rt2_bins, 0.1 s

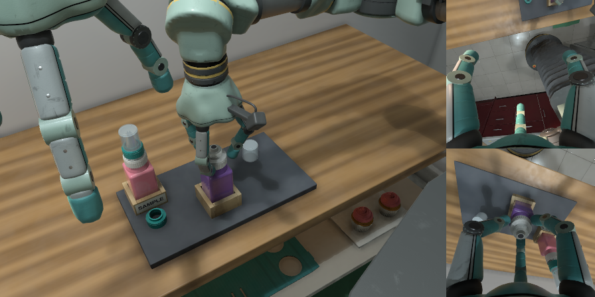R 509 -59 126, 0 0 -100, 53 85 0, 41, tips 0 -29 146, 25 14 147, -24 14 146. L 415 166 377, 0 0 -100, 0 -100 0, 142, tips 0 82 147, 71 -41 147, -71 -41 147. Base. Camera 165 262 562, 53 -52 -67, -74 -67 -5

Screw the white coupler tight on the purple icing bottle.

0 128 128 128 128 128 128 176 128 128 128 128 128 128 127 128 128 128 128 128 128 128 128 0 128 128 128 128 128 128 128 128 128 128 128 128
